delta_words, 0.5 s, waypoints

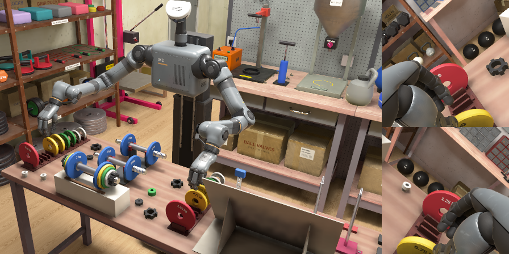R -651 837 1620, -5 99 -10, -45 -11 -89, 18, tips 17 30 123, 25 64 125, 6 64 124, -13 40 67. L 58 840 1230, -7 99 -9, 51 11 85, 17, tips 17 -30 123, 25 -64 125, 6 -64 125, -13 -40 67. Base. Camera 972, 2 43 90, 100 -5 0

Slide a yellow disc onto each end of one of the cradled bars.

R left 4 down 5 away 2 cw 2 open 1t500500500i500500500m500500500r500500500 L right 4 down 5 near 3 ccw 2 open 1t500500500i500500500m500500499r500500500 B500500500
